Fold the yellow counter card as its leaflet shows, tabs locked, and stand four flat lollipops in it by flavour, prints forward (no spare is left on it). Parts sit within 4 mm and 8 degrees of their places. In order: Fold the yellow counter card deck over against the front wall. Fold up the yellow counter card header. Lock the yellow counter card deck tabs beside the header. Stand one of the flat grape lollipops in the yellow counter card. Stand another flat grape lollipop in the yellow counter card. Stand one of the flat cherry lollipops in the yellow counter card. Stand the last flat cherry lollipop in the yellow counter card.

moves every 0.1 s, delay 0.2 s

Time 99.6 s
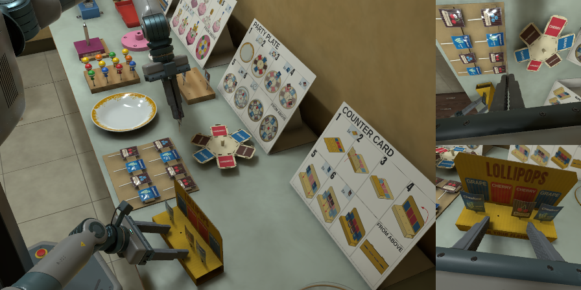C540 R471763459567560544555500417086e394695355 L467729545522590462587500549005e418653649

L483496429
L483496429499499499500e556503437
L484496429499498499500e553503431
L487496429e549503427
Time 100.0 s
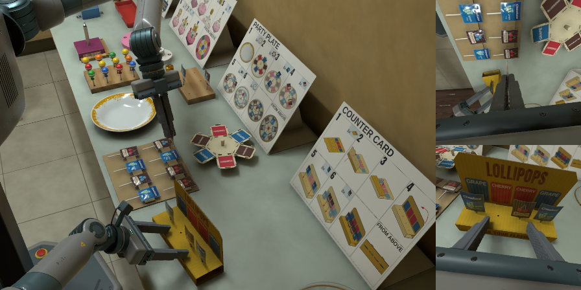C540 R471763459567560544555500417086e394695355 L463728523523590462586500551005e437653634

L494498429499498500500e543504425
L502499429e538503425
L513501430499498500500
L521502433
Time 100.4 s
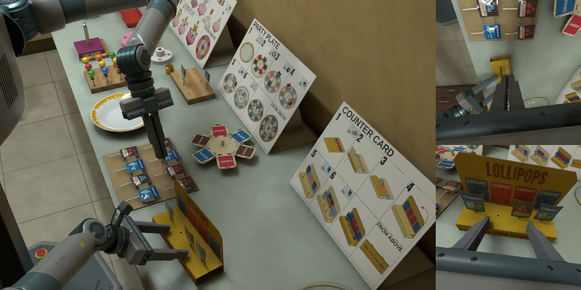C540 R471763459567560544555500417086e394695355 L460727500524590462585500553005e454653611

L527504436499498499500
L529508441
L524517453
L518528467e505520468
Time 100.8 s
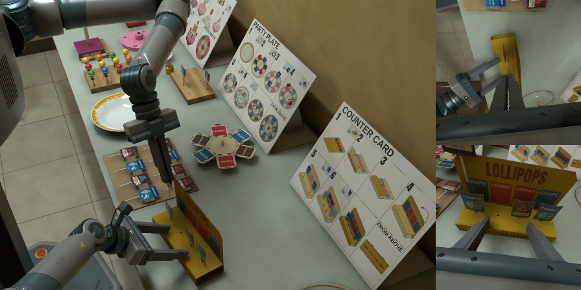C540 R471763459567560544555500417086e394695355 L467729478524590463584500554005e464655588

L510537483e501527481
L505541494e499529492
L501537500e498526498
L500529502e498520500
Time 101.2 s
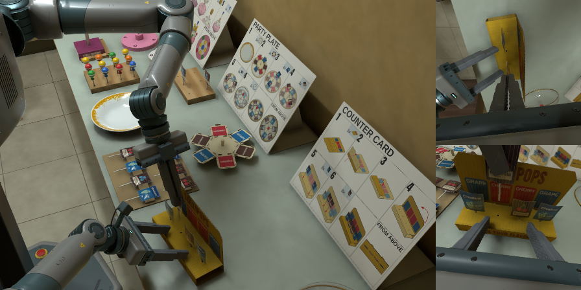C540 R471763459567559544555500417086e394695355 L473737467525589463584500555005e466660575

L500517502
hold
hold
L499500501
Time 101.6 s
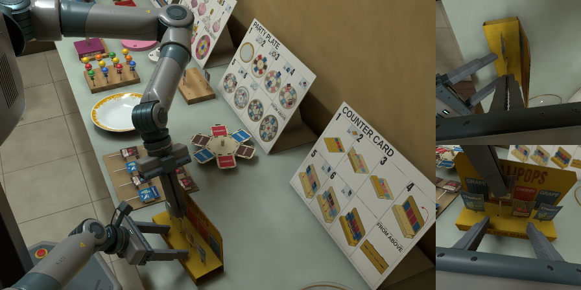C540 R471763459567559544555500417086e394695355 L474746467525589462584500555005e466667575

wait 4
L499500502
hold
hold
L499500503
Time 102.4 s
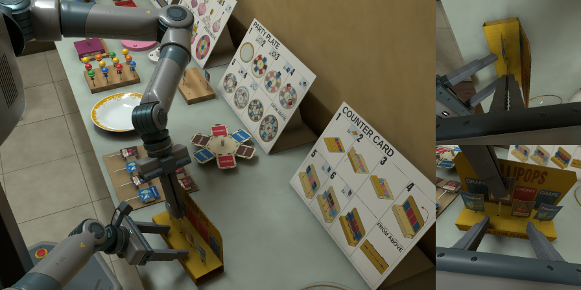C540 R471763459567559544555500417086e394695355 L473747467525589462584500555005e466668575

L499501504
hold
hold
hold
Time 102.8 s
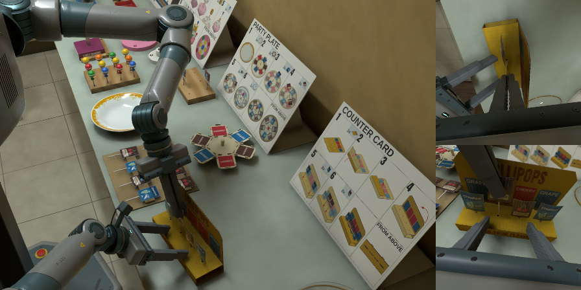C540 R471763459567559544555500417086e394695355 L473747468525589462584500555005e466668575

hold
L499500500
L499501499
L499502499
L499504500
L499507501
L500508501
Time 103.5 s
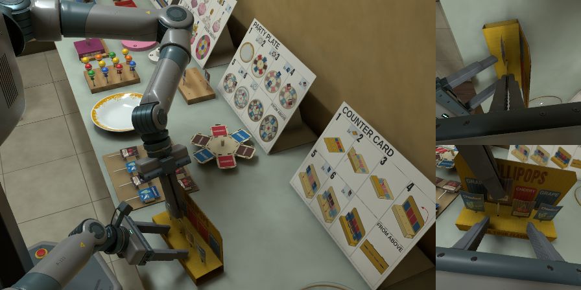C540 R471763459567559544555500417086e394695355 L473748468525589462584500555005e466668575

L500506501
hold
hold
hold
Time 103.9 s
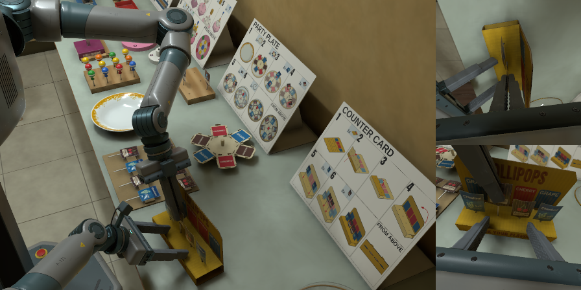C540 R471763459567559544555500417086e394695355 L473750468525589462584500555005e465670575

hold
L499506501
L499512501
L499518501
L499518500
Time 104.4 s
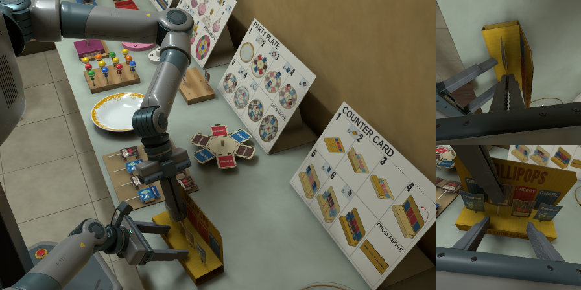C540 R471763459567559544555500417086e394695355 L473751468525589462584500555005e465671575

L499514500
L499509501
hold
L500502501500499500513
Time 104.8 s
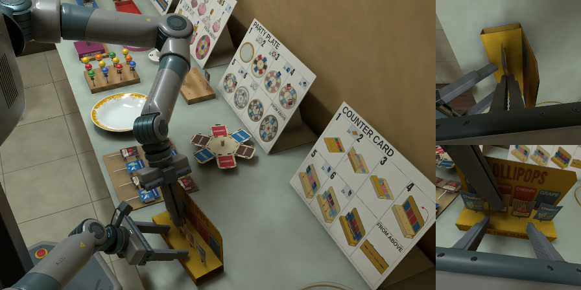C540 R471763459567559544555500417086e394695355 L473757468525589462584500555005e464675575

hold
hold
hold
L499499501
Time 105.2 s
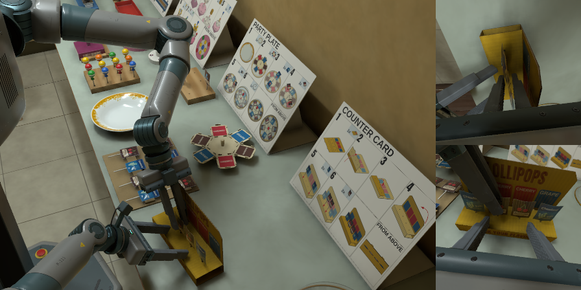C540 R471763459567559544555500417086e394695355 L473758468525589462583500555018e464676575

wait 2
L496487506e501491506
L493475511e502482512
R499500500 L489458518e502472518
R498496500 L484449523e501466522
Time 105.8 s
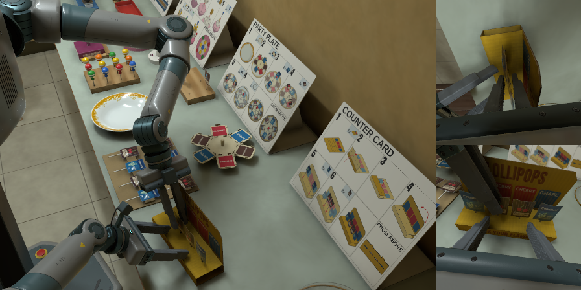C540 R471763459567559544555500417086e394695355 L473756468525589462583500556018e464676575

R497489499498497503500 L481444525e500463525
R494480497497494504500 L475446526500501500507e499462524
R485473488495491506500 L465453526
R476471479493488508500 L457461525500500500504
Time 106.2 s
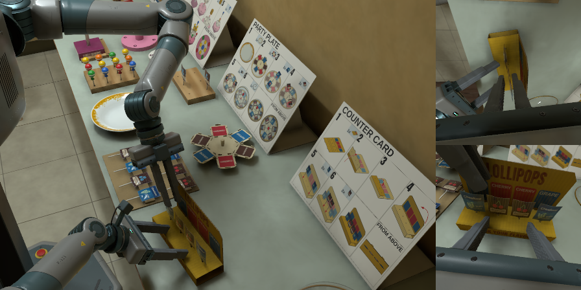C540 R471761458565561545556500417086e395694355 L468741475526589462583500556020e465666582

R471471473492487509500 L453468523
R471473472493487509500 L455475520
R476479477495489508500 L465482516
R483485484496493506500 L475487511
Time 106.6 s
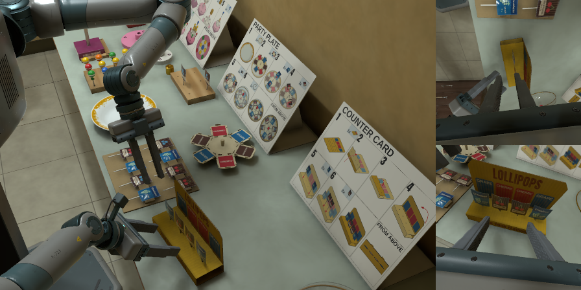C540 R464753452555569547566499425086e395677349 L455728483526589462583500555029e464657588

R490492491 L486493507
R495496497
hold
R498499501500499500500
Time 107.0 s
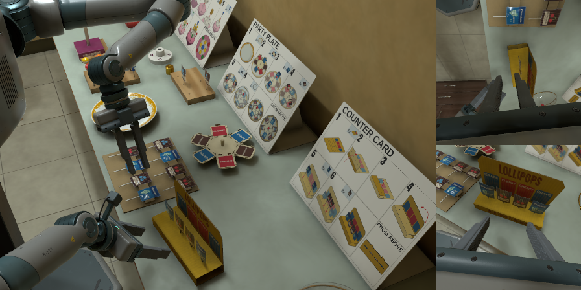C540 R459748446547574548572500430086e393663345 L447724486526589462583500556029e464655588

hold
hold
hold
hold
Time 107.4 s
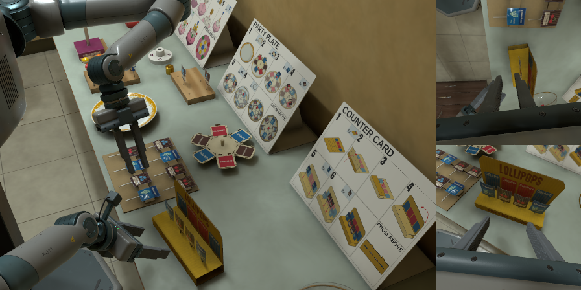C540 R459748446546574549572500431086e393662345 L447724486526589462583500555029e464654588

hold
hold
hold
hold
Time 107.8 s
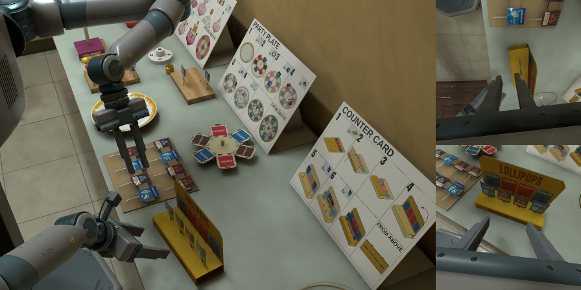C540 R459748446546574549572500431086e392662345 L447724486525589462583500555029e464654588

hold
hold
hold
hold
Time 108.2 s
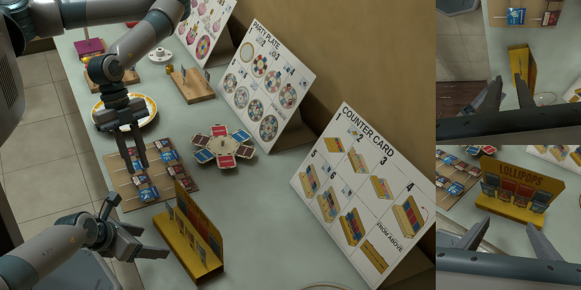C540 R459748446546574549572500431086e392662345 L447724486525589462583500555029e464654588

done
